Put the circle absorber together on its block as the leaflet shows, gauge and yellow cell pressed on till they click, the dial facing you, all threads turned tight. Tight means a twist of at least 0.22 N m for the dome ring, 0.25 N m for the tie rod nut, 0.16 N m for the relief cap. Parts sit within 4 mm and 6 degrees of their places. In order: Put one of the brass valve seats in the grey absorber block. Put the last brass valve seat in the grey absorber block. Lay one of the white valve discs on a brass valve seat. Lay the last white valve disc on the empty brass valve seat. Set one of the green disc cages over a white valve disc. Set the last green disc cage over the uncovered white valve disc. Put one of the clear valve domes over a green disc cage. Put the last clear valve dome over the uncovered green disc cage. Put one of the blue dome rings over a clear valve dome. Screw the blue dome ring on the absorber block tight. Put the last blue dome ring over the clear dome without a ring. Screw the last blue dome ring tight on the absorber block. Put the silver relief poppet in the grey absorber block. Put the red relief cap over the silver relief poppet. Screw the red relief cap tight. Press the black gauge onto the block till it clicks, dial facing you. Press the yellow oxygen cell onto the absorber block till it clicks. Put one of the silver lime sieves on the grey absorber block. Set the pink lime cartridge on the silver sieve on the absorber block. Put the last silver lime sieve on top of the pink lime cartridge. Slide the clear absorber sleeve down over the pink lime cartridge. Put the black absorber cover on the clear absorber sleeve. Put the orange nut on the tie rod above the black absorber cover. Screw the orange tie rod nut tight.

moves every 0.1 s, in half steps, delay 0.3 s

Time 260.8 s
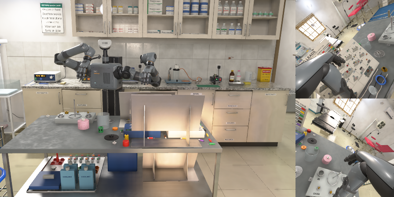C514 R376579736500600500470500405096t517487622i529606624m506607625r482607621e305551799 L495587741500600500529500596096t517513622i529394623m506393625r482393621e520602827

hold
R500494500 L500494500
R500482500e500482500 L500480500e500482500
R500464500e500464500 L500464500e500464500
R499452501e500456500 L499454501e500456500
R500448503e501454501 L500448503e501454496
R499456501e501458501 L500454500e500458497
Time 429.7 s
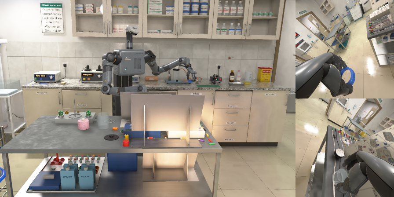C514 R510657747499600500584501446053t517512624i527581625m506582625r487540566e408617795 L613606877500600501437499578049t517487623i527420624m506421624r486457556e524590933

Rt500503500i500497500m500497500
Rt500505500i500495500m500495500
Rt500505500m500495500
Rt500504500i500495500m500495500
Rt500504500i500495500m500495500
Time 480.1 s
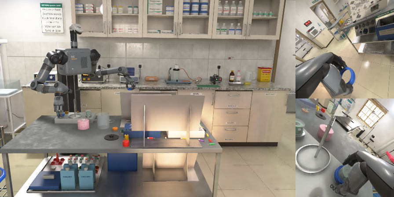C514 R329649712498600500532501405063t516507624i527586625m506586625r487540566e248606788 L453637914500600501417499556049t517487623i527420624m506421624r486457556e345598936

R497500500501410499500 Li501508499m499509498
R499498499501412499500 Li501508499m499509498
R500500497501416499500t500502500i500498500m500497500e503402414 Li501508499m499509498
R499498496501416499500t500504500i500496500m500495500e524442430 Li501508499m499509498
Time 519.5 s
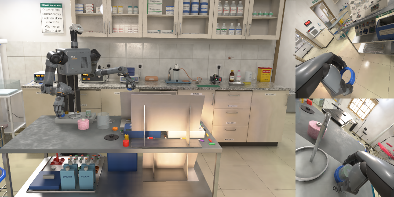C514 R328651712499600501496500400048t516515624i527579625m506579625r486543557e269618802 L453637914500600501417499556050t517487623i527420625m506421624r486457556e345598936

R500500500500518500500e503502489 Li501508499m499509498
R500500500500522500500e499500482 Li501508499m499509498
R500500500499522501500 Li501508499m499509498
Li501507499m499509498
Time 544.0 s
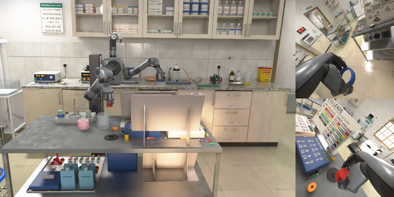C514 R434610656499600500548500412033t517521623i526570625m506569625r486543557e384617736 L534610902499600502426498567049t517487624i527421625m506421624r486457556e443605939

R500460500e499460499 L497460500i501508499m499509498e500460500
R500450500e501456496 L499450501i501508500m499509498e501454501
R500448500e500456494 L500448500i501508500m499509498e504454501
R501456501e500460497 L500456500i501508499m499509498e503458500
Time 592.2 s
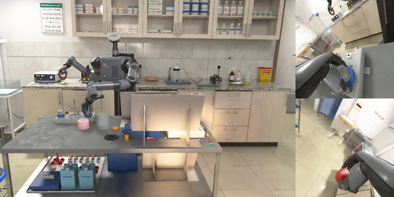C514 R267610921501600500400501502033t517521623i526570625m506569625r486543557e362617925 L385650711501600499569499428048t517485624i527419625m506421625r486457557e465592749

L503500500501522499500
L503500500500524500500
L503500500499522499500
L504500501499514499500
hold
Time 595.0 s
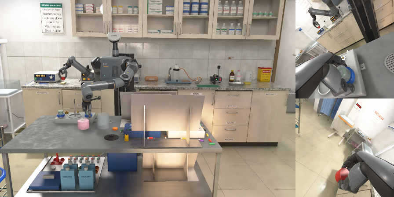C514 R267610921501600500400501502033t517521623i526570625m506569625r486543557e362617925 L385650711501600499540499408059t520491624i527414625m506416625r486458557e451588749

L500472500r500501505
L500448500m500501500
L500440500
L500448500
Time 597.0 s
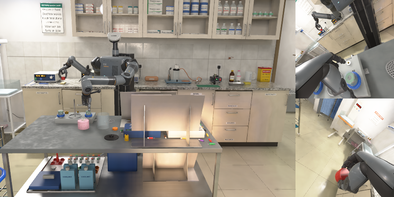C514 R267610921501600500400501502033t517521623i526570625m506569625r486543557e362617925 L385637711501600499540499408070t516513622i529396624m506456576r487459566e454585747

L500500500e486532514
Le484528515
hold
hold
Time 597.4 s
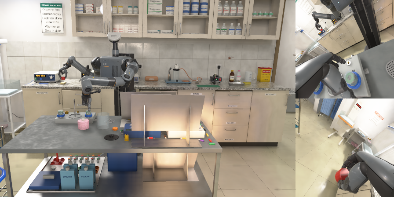C514 R267610921501600500400501502033t517521623i526570625m506569625r486543557e362617925 L385637711501600499539499408070t516513622i529396624m506456575r487459566e452590749

hold
hold
R500490500e500492500 L500490500e499494501
R500474500e500476500 L500474500e499478501
R500458500e499462501 L500458500e500462500
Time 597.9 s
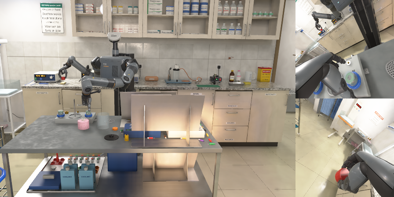C514 R267610921501600500400501502033t517521623i526570625m506569625r486543557e362616925 L385637711501600499539499408070t516513622i529396624m506456575r487459566e451592751

R501450501e497456503 L501450501e501456499
R501452501e497456503 L501452501e501458499
R500456500e499458501 L500458500e500460500
R500460500e500460500 L500462500e500460500
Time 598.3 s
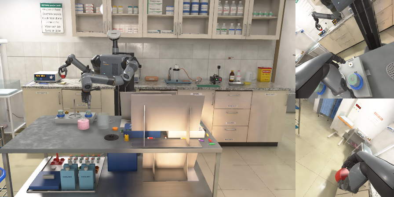C514 R267602921501600500400501502033t517521623i526570625m506569625r486543557e362609925 L385628711501600499539498408070t516513622i529396624m506456575r487459566e451585751

R500468500e504464496 L500468500e499462501
R500484500e507476496 Le499474501
L500498500
hold
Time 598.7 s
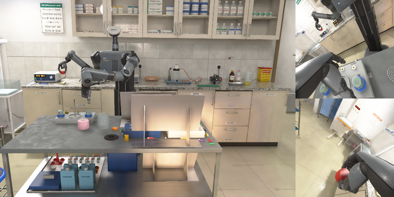C514 R267593921501600500400501502033t517521623i526570625m506569625r486543557e362600925 L385620711501600499539498408070t516513622i529396624m506456575r487459566e451576751

hold
hold
hold
Le506492494
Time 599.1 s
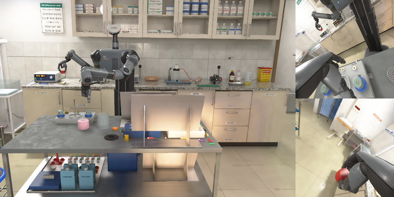C514 R267593921501600500400501502033t517521623i526570625m506569625r486543557e363599925 L385620711501600499539499408070t516513622i529396624m506456575r487459566e451575751

Le510482490
Le513476487
Le511476489
hold
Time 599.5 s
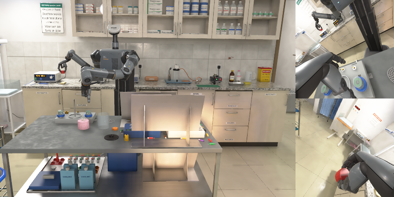C514 R267593921501600500400501502033t517521623i526570625m506569625r486543557e362599925 L385619711501600499539498408070t516513622i529396624m506456575r487459566e452573750

hold
L501500501
hold
hold
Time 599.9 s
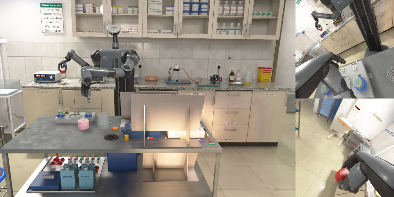C514 R267593921501600500400501502033t517521623i526570625m506569625r486543557e362599925 L385619711501600499539498408070t516513622i529396624m506456575r487459566e453570748

L514496517500478500500
L528492534500454500500
L538488542500446500500
L538486542501446501500
L535488544501446501500
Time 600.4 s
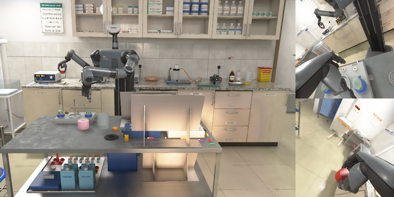C514 R267593921501600500400501502033t517521623i526570625m506569625r486543557e362599925 L387619715502600498554498416070t516513622i529396624m506456575r487459566e464574749

L531488543500446500500
L531488543500446500500e593500532
L533490543503446500500
L533490540503448500500
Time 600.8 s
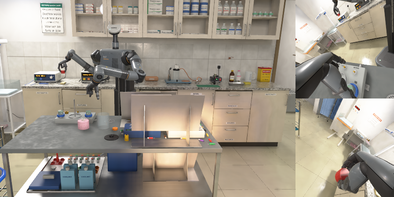C514 R267593921501600500400501502033t517521623i526570625m506569625r486543557e362599925 L395616724502600498584497445070t516513622i529396624m506456575r487459566e487579754

L529490536501454501500
L515494521501474501500
R499500499 L504498507500492500500
hold
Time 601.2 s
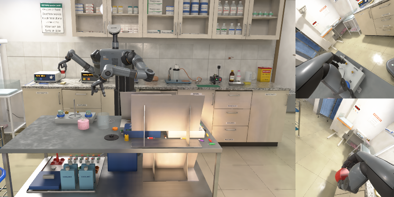C514 R268593921501600500400501502033t517521623i526570625m506569625r486543557e362599925 L402614734502600499598498481070t516513622i529396624m506456575r487459566e504578762

hold
B500500499
B500500489
B500500472
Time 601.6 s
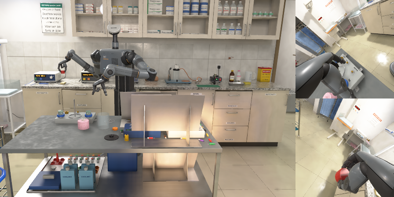C514 R267593921501600500400501502033t517521623i526570625m506569625r486543557e362599925 L402614734502600499599498485070t516513622i529396624m506456575r487459566e506578763

R500500503 L497500500 B500500453
R500502506 B500500443
L496500501 B500500443
B500500452
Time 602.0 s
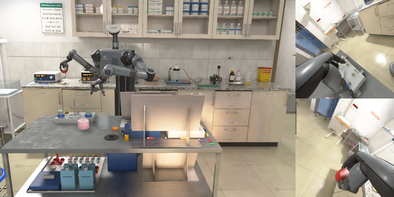C514 R271593929500600500400500508033t517521623i526570625m506569625r486543557e365599927 L396614736501600499598499480070t516513622i529396624m506456575r487459566e502578761

R501498499 B500500468
L504500499 B499500487
R499498493 B491500498
R499498496 B476500499
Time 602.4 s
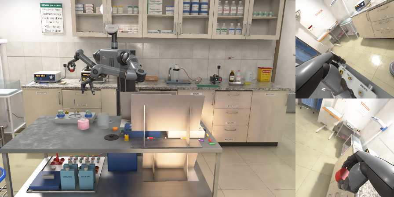C514 R285593956501600500403501525033t517521623i526570625m506569625r486543557e378599938 L374614743501600498593498463070t516513622i529396624m506456575r487459566e482578748

B462500496
B452500493
L510492510 B448500492
B453500492
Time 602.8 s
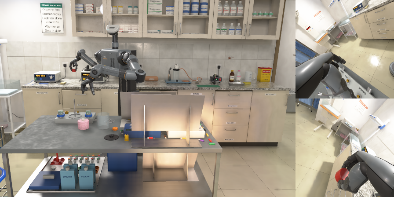C514 R291593962501600501403501525033t517521623i526570625m506569625r486543557e385599945 L379615750502600499593498462070t516513622i529396624m506456575r487459566e487578755

B463500494
B477500496
hold
hold
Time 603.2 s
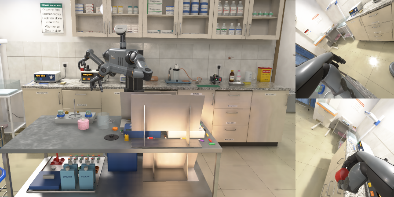C514 R309593983500600500404500528033t517521623i526570625m506569625r486543557e400599961 L392613768501600498592498460070t516513622i529396624m506456575r487459566e498578769

hold
hold
hold
L514478480500486500500t501499500i500501500
